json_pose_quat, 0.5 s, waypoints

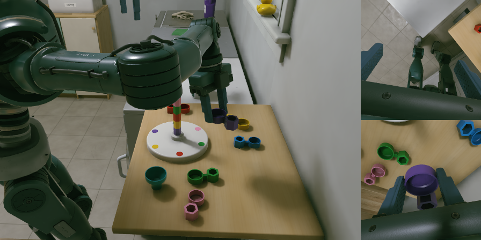R 441 -357 167, 6 -24 -97, 98 21 1, 47. L 447 185 311, 0 0 -100, 0 -100 0, 110. Base. Camera 26 -864 573, 43 72 -55, 86 -52 0
{"right": {"position": [0.441, -0.357, 0.167], "rotation": [0.100, 0.625, 0.770, -0.073], "gripper": 0.047}, "left": {"position": [0.447, 0.185, 0.311], "rotation": [0.000, 1.000, 0.000, 0.000], "gripper": 0.110}, "base": [0.000, 0.000, 0.000]}

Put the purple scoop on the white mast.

{"right": {"position": [0.391, -0.242, 0.257], "rotation": [0.108, 0.489, 0.864, -0.055], "gripper": 0.037}, "left": {"position": [0.446, 0.185, 0.311]}}
